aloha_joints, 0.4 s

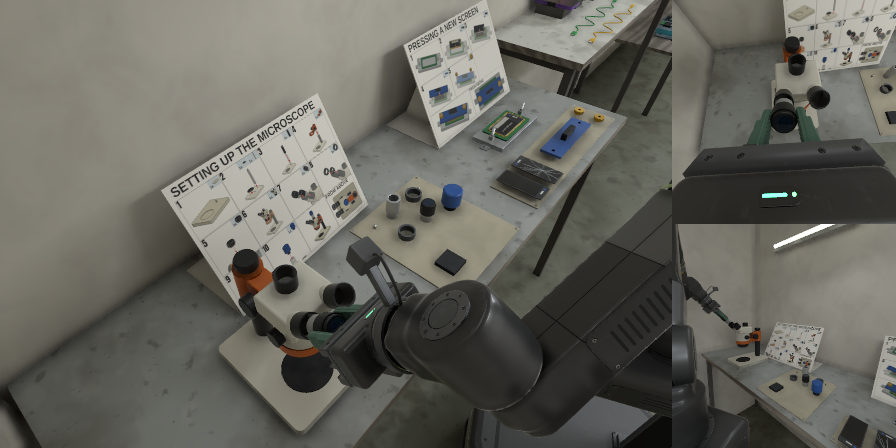R joints -51 35 87 -54 58 105, 557 310 1089, 65 -29 -70, -40 -92 0, 35. Torso joints 472. Base. Camera 443 575 1564, 25 -65 -72, -94 -33 -3
[-0.890, 0.606, 1.523, -0.946, 1.010, 1.833, 0.32, 0.472, 0.000, 0.000, 0.000]

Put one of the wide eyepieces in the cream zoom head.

[-0.867, 0.625, 1.525, -0.960, 0.980, 1.841, 0.23, 0.472, 0.000, 0.000, 0.000]
